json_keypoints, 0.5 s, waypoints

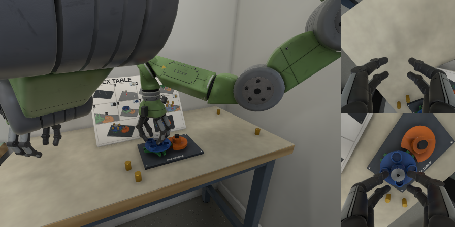R 435 -10 888, 0 0 -100, -89 -46 0, 39, tips 19 -27 146, 18 27 146, -18 27 146, -18 -27 146. L 542 322 922, 0 0 -100, 74 -67 0, 43, tips 18 30 146, 18 -30 146, -18 -30 146, -18 30 146. Base. Camera -24 217 1183, 78 -51 -37, -56 -83 -3
{"right": {"points": [434.9, -9.8, 1008.4, 461.4, 3.5, 888.5, 409.4, -23.6, 888.3], "thumb": [18.7, -27.4, 146.4], "index": [18.4, 27.3, 146.2], "middle": [-18.4, 26.7, 146.3], "ring": [-18.4, -26.6, 146.4]}, "left": {"points": [542.0, 322.2, 1042.5, 565.4, 300.7, 922.5, 518.6, 343.1, 922.4], "thumb": [18.4, 29.6, 146.3], "index": [18.4, -29.5, 146.4], "middle": [-18.4, -29.5, 146.4], "ring": [-18.4, 29.6, 146.4]}, "base": [0.0, 0.0, 0.000]}

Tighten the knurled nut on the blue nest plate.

{"right": {"points": [425.3, -26.4, 1008.3, 424.3, 2.9, 888.3, 426.9, -55.7, 888.3], "thumb": [18.7, -27.6, 146.3], "index": [18.4, 27.4, 146.1], "middle": [-18.4, 26.4, 146.3], "ring": [-18.4, -26.2, 146.5]}, "left": {"points": [542.2, 322.0, 1042.4, 565.8, 300.5, 922.4, 518.5, 343.3, 922.4], "index": [18.4, -29.8, 147.0], "middle": [-18.4, -29.8, 147.0], "ring": [-18.4, 29.9, 147.0]}, "base": [0.1, -0.1, 0.000]}
